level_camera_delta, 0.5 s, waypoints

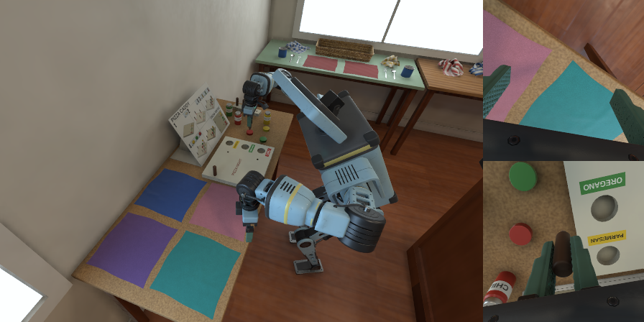R 69 806 1142, 1 100 0, -30 0 -95, 17. L 45 777 485, 0 100 0, 4 0 -100, 110. Base. Camera 1749, 2 69 72, 100 -3 0

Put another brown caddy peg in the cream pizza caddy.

R491500316500479500483 L500499500500500500500 B500500500
